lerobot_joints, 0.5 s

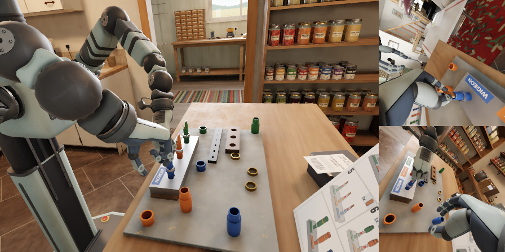R joints 134 46 47 79 43 -43 -94, 562 -271 219, -2 2 -100, 58 81 0, 31, tips 12 18 104, 20 61 105, 5 62 105, -9 34 55. L joints 132 -11 24 85 -20 -20 -59, 517 -99 129, 20 0 -98, -2 100 -1, 1, tips 13 -29 104, 13 -48 106, 6 -37 56, -8 -35 50. Torso joints 728. Base. Camera 717 -565 460, -23 86 -45, 97 22 -8
{"right_j1.pos": 133.7, "right_j2.pos": 46.1, "right_j3.pos": 46.7, "right_j4.pos": 79.3, "right_j5.pos": 43.2, "right_j6.pos": -43.0, "right_j7.pos": -94.5, "right_grip.pos": 39, "right_thumb_x.pos": 12.2, "right_thumb_y.pos": 17.7, "right_thumb_z.pos": 104.2, "right_index_x.pos": 20.0, "right_index_y.pos": 61.3, "right_index_z.pos": 104.9, "right_middle_x.pos": 5.4, "right_middle_y.pos": 61.8, "right_middle_z.pos": 104.9, "right_ring_x.pos": -8.5, "right_ring_y.pos": 33.9, "right_ring_z.pos": 55.5, "left_j1.pos": 132.3, "left_j2.pos": -10.5, "left_j3.pos": 24.0, "left_j4.pos": 85.5, "left_j5.pos": -20.3, "left_j6.pos": -20.4, "left_j7.pos": -59.3, "left_grip.pos": 1, "left_thumb_x.pos": 12.9, "left_thumb_y.pos": -28.8, "left_thumb_z.pos": 104.3, "left_index_x.pos": 13.3, "left_index_y.pos": -48.2, "left_index_z.pos": 105.5, "left_middle_x.pos": 5.8, "left_middle_y.pos": -36.7, "left_middle_z.pos": 56.4, "left_ring_x.pos": -8.2, "left_ring_y.pos": -35.0, "left_ring_z.pos": 50.0, "t1.pos": 727.5, "forward.pos": 0.0, "left.pos": 0.0, "turn_left.pos": 0.0}

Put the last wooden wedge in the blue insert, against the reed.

{"right_j1.pos": 133.6, "right_j2.pos": 46.0, "right_j3.pos": 46.6, "right_j4.pos": 79.3, "right_j5.pos": 43.2, "right_j6.pos": -43.1, "right_j7.pos": -94.5, "right_grip.pos": 39, "right_thumb_x.pos": 12.4, "right_thumb_y.pos": 17.5, "right_thumb_z.pos": 104.2, "right_index_x.pos": 20.0, "right_index_y.pos": 60.5, "right_index_z.pos": 104.9, "right_middle_x.pos": 5.4, "right_middle_y.pos": 61.8, "right_middle_z.pos": 104.8, "right_ring_x.pos": -8.5, "right_ring_y.pos": 33.9, "right_ring_z.pos": 55.6, "left_j1.pos": 131.5, "left_j2.pos": -10.7, "left_j3.pos": 23.8, "left_j4.pos": 85.2, "left_j5.pos": -20.4, "left_j6.pos": -19.9, "left_j7.pos": -59.6, "left_grip.pos": 1, "left_thumb_x.pos": 13.7, "left_thumb_y.pos": -35.2, "left_thumb_z.pos": 102.6, "left_index_x.pos": 14.3, "left_index_y.pos": -41.6, "left_index_z.pos": 103.5, "left_middle_x.pos": 5.7, "left_middle_y.pos": -36.7, "left_middle_z.pos": 57.0, "left_ring_x.pos": -8.2, "left_ring_y.pos": -35.0, "left_ring_z.pos": 50.0, "t1.pos": 727.5, "forward.pos": 0.1, "left.pos": 0.0, "turn_left.pos": 0.0}
